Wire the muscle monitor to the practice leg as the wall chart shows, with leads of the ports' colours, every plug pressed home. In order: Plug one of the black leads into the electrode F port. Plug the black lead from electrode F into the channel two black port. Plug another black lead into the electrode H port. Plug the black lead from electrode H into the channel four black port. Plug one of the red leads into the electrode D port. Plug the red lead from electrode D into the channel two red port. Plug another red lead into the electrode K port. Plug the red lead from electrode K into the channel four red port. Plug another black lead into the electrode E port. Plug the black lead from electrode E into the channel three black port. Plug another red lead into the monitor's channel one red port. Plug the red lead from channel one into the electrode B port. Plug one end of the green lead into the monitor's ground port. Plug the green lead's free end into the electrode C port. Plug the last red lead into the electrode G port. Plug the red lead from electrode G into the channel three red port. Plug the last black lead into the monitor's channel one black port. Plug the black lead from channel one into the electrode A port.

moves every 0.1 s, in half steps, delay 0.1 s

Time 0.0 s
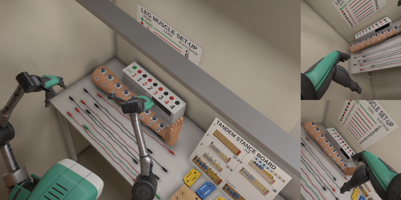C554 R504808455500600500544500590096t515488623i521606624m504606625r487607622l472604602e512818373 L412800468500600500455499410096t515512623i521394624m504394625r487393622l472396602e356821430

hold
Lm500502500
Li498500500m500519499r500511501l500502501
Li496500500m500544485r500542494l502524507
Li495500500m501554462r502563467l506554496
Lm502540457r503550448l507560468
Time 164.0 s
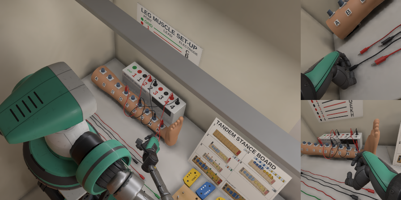C554 R510865451450571550571500571011t518528607i517566608m506543574r490540566l478539559e538798335 L405900535500600500429500429007t517469607i518437608m506457575r490460566l478461559e365832442

Li500505500
L500500500t500498500i500505500
Lt500498500i500505500
Lt500501499i500501499
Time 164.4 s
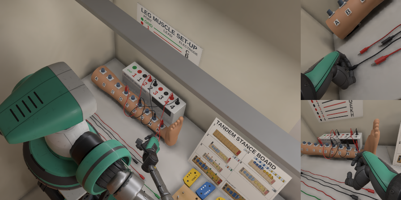C554 R510865451450571550571500571011t518528607i517566608m506543574r490540566l478539559e538798335 L406900535500600500429500429002t517467607i518442609m506457574r490460566l478461559e365832442

Lt501499498i501503498m500500499r500500499
L500498500t501496497i501505496m500500497r500500497l501500497
L500492500t501497498i501503498
L500482498498500500500t500497499i500503499m500500497r500500497
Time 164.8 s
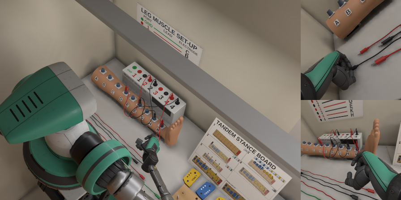C554 R510865451450571550571500571011t518528607i517566608m506543574r490540566l478539559e538798335 L406899535500600500429500429001t518466606i519444607m506457572r490460564l479461558e365832442

L504468496496500498500t500496499i501504499m500500497r500500497l500500498e500500496
L517450492493500491500i501505498m500500497l500500498
L532436483487500485500t500494498i501507497m500500497r500500497l500499498
L547426472480500482500
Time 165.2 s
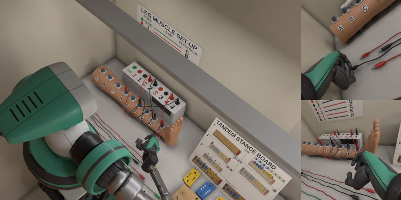C554 R510865451450571550571500571011t518528607i517566608m506543574r490540566l478539559e538798335 L408892534504600497430500429000t518466606i519444608m506457569r490460561l479461555e365832441

R500498502 L558424465476500478500t500493497m500500497r500499497l501499498
R493490509500496498500 L566426460476500476500
R482480518503494494500 L573430457476500476500m500500497r500499498l500499498
R466462535507490491500 L577436453474500475500
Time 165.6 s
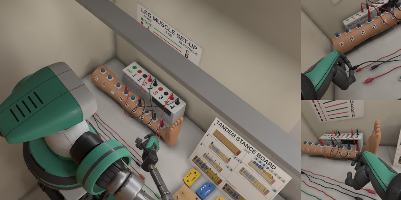C554 R509864452450571549570499572011t518528607i517566608m506543574r490540566l478539559e538798335 L420877526519596482430500429000t518466606i518444608m506457566r490459558l479459553e364832441

R451448551507484489500 L579438453474502475500
R442438563510482485500e518514558 L579442453476502476500m500499499r500499499l500499499e510504505
R437438568510480485500 L579444453476500476500e499500508
R435438570510480483500 L579446451474500475500e508504503
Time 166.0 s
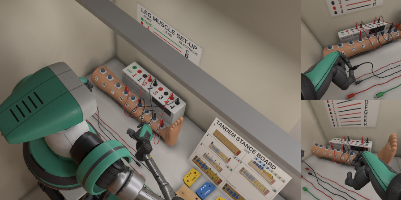C554 R500854463451573548561489578011t518528607i517566608m506543574r490540566l478539559e540800343 L437864515534588466429500429001t518466606i518444609m506456564r490458557l478458551e367833441

R433440570510480483500 L579448449474500475500m500499499r500499499e518508500
R431444570510480485500 L583450448476500474500e508504505
R431450572510480485500 L584454446476500476500e508504503
R431464572510480485500 L580462445476502476500e516508498
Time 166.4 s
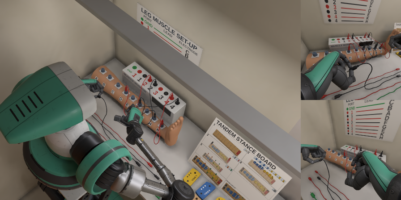C554 R486842477453575546547478585011t518528607i517566608m506543574r490540566l478539559e543804360 L454853504548574452429500429001t518466606i518444609m506455563r490458556l478458551e369834442

R435474566510482485500 L575466451478500478500e510504501
R451490549507488489500 L558480461484500482500e502502502
R469498533505492492500 L539490474489500489500e504502498
R485502515 L519496486
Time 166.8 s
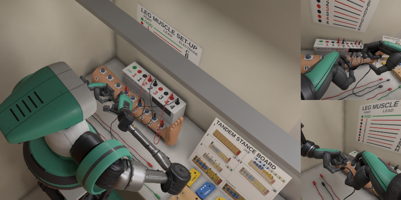C554 R474838490455577545535469588011t518528607i517566608m506543574r490540566l478539559e541806378 L468847495556559443429499430001t518466606i518444609m506455563r490457556l478458551e370835442

R496500504
L500500498500500498500
hold
hold
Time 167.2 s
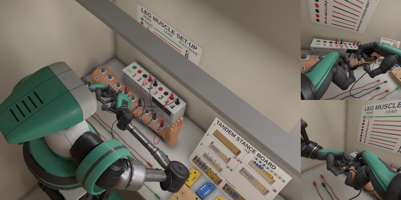C554 R473839491455577545534468589011t518528607i517566608m506543574r490540566l478539559e540806381 L470846493558557442429500430001t518466606i518444609m506455563r490457556l478458551e371835442

hold
hold
R498504502500504502500
R495510506500506504500 Lt501492496i502509494
R493516509499508506500
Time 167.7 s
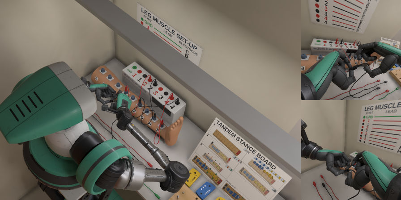C554 R473839491455577545535468588011t518528607i517566608m506543574r490540566l478539559e540807381 L470846494558557442429500430001t518466606i518444609m506455563r490457556l478458551e371835441

R491520513501510506500 Lt501491496i502510494
R488520515
R487520513t499503500i500497500
R489514509t500505500i501495500
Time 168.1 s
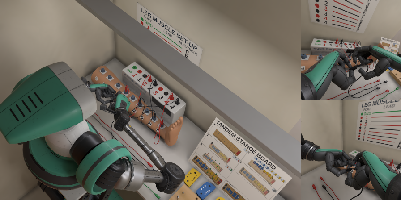C554 R471843493455575548541469586011t518528607i517566608m506543574r490540566l478539559e536812382 L470846494558557442429500430001t518466606i519444608m506455563r490457556l478458551e371835441

R493510505i501495500
Ri501495500
Rt500502500i500495500
Ri500495500
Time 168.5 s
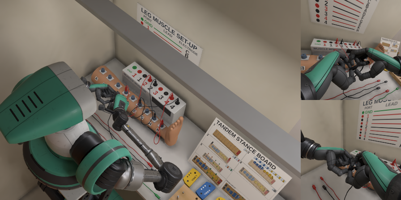C554 R470845495455575548541469586004t518533607i518560608m506543573r490540566l478539559e534814383 L470846494558557442429500430001t518466606i519444608m506455563r490457556l478458551e371835441

Rt500497500i501495500 L500498500t500493497i501507496
Lt500498499i500503499
R500498500t500503498i500497498 L500496500t500501500i500499500
Rt501508497i501494496m500500498r500500497l501501498
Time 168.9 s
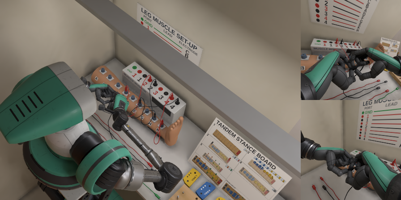C554 R470845495455575548541469586004t518531607i519556609m506543573r490540566l478539559e534814383 L469846494558557442429500430001t517466606i518444609m506455562r490457556l478458551e371835441

Rt501510496i501492495m500500497 L500496502t501502500i500498500
Rt501509496m500500497r500500497l501500497 L491490509t500503501i499497500
Rm500500497r500500497l500500498 L482484518t500506500i499492499m500501502r500501501l500501501
Rm500500497l500500498 L478478522t500505501i499490499m500501506r500503503l500500503
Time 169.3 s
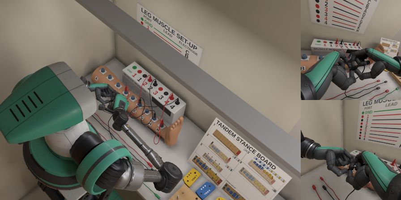C554 R470845495455575548541469586001t518534606i519556608m506543571r490540563l479540557e534814383 L469845494558557442429500430005t518468607i518442609m506455562r490457556l478458551e371835442

Rm500500497r500500497l500500498 L480480522t500502499i500494499r500502506l500501504
L487486513i500498500m500500506l501502506
Rm500500497r500501497l500501498 Lm500500506r500500503
Lr500500502l500500502
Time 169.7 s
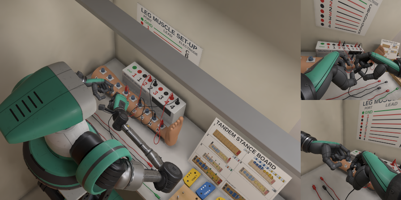C554 R470845495455575548541469586001t518534606i518556608m506543567r490540560l479540554e534814383 L465842498558557442429500430013t518472606i518434608m506456569r490460561l478459555e370834445

Rt501509496i502491495m500500497r500501498l500501498 L500500500m500500503r500500502l500500502
R500498502498500500500t501511495i502489494m500501498r500501499l500501498 Lr500500502
R505494507496500496500t502518490i504483489l500501499 L496500504504502500500r500500502l501501502
R515490515493498493500t503521487i505480486r500501499 L493502509510504503500r500500502
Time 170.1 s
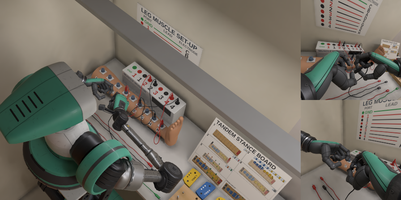C554 R470845495455575548541470586001t518534606i518556608m506544564r490541557l478541552e534814383 L465842498558557442429500430012t518472606i518434608m506456574r490460564l478460559e370834445

R531486529487498487500t503522486i505480485m500501500r500501499 L488506517518510504500
R544484542480496480500l500500499 L484512523526514505500
R553490553476496476500t502522486m500501499r499501499e519422570 L484518525530516505500
R557500556474496473500i505479485 L484524525532518505500
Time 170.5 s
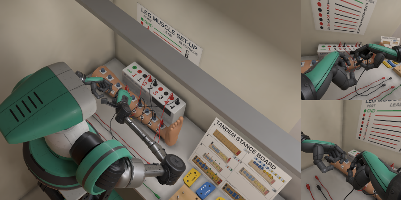C554 R476842500461583541537474589001t518534606i518556609m506545563r490542557l478542551e538806391 L463843501553565445425506434012t518472606i518434608m506456574r490460566l479461560e368833448

R559508556472496473500 L486530523534518505500
R557518554472496473500 L486532521534518503500
R553528551474496473500 L488532519532516503500
R548538545474496473500 L490528517530516505500
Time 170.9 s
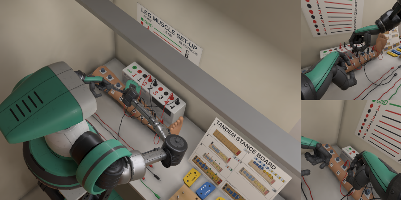C554 R488845511477594523530485594001t518534607i518556609m506545562r489543556l478542551e538792404 L459849506545578456417518447012t518472606i518434608m506456574r490460566l479461560e366832452

R535544536478496478500e467480551 L493522511524512504500
R524544524486498483500e470492539 L495514508516508504500
R513536511491498489500
R506522505 L498502500
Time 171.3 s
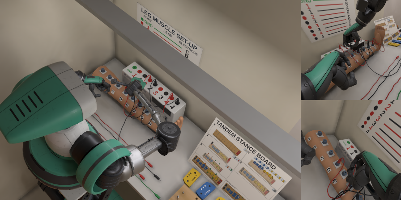C554 R496853518491599507526495596001t518534607i518556609m506545562r489543556l478542551e532788415 L457855510539586466412524458012t518472606i518434608m506456574r490460566l479461560e365831454

hold
hold
hold
R498508500502502498500t503525484i505477482
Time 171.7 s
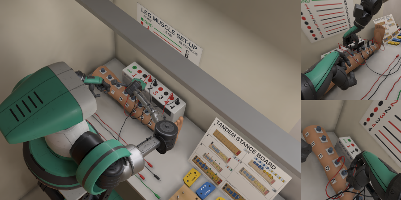C554 R497856518493600506526496597001t518534607i518556609m506545562r489543556l478542551e530789416 L457855510539586467412524459012t518472606i518434608m506456574r490460566l479461560e365831454

R498516500504502498500t503525483
R498516500
R502510500502500500500t503525483i505476481
R504506502
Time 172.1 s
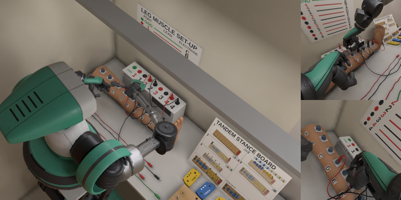C554 R497858518494600507527494596001t518535607i519556609m506545562r489543556l478542551e530791416 L457855510539586466412524459012t518472606i518434608m506456574r490460566l479461560e365831454

R504508502
R502510500
R498512498
R498514498
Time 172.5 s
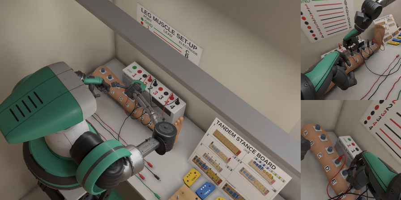C554 R497860519494599508526494596001t517535607i519556609m506545562r489543556l478542551e529791416 L457855510539586467412524459012t518472606i518434608m506456574r490460566l479461560e365831454

R498516498
R500512498
hold
R500510498
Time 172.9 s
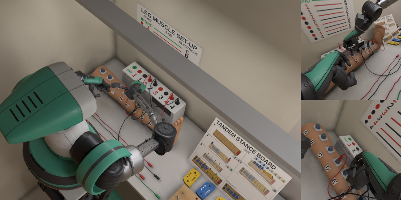C554 R497861519494599508526494596001t517535607i519556609m506545562r489543556l478542551e529792416 L457855510539586467412524459012t518472606i518434608m506456574r490460566l479461560e365831454

hold
hold
R500516498
R500522498
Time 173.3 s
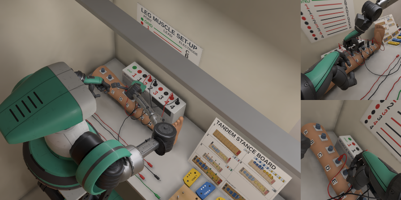C554 R497861519494599508526494596001t517535607i519556609m506545562r489543556l478542551e529792416 L457855509539586467412524459012t518472606i518434608m506456574r490460566l479461560e365831454

R500528498
R500532498 L502500502
hold
hold
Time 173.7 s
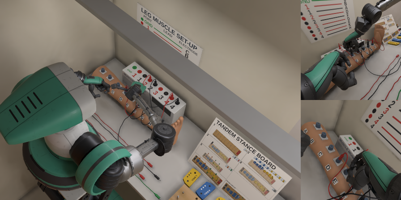C554 R497862519494599509526493596001t517535606i519556609m506545562r489543556l478542551e528793416 L457855509539586467412524459012t518472606i518434608m506456574r490460566l479461560e365831454

R500514498
R500508498
R500506498
hold
hold
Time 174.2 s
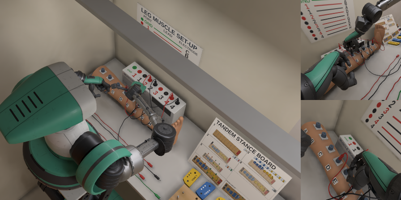C554 R497862519494599508526494596001t517535606i519556609m506545562r489543556l478542551e529793416 L457855510539586466412524459012t518472606i518434608m506456574r490460566l479461560e365831454

R500506498
R500504498t503519489i504483487m500499503r500499502l501500501
Rt501505497i500497495m500499506r500499503l501498505
R500502498t501495500i499508498m500498508r500498508l500499505 L500500500
R500490498t501493501i499510499m500499505r500499505l501498507
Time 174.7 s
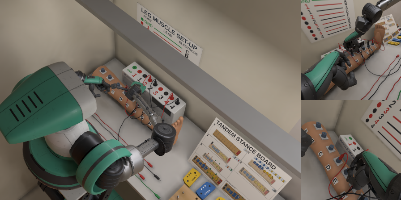C554 R497863519494599508526494596001t517535606i518557608m506544567r490542559l478540554e528793416 L457855510539586466412524459012t518472606i518434608m506456574r490460566l479461560e365831454

R500474498t501492501i499510500e508482501
R499454490t500496500i500504500m500500502r500500502e518472496
R496444476500502500500t500499500m500500504l500500501e525470488
R497456447498508500500i500499500r500500502
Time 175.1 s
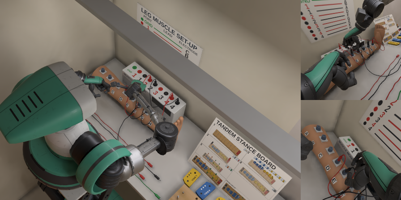C554 R497856517494599508526494596013t518527606i518567607m506543571r490541564l479539559e530790415 L457855510539586466412524459012t518472606i518434608m506456574r490460566l479461560e365831454

R500478420496512500500r500500502
R506504400496514500500
R511522391496514500500
R513534389496516498500e535514431
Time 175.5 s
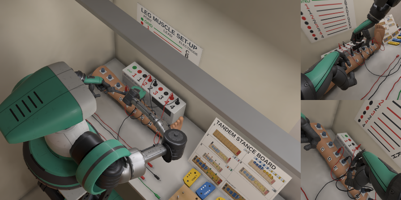C554 R497853501495600507534495594012t518528607i518566607m506543574r490540566l478539560e538789406 L457855510539586466412524459012t518472606i518434608m506456574r490460566l479461560e365831454

R515540389496516498500e529514432
R516544393496516498500e525516430
R516546393494516499500e519520428
R516550393494516499500e513520427
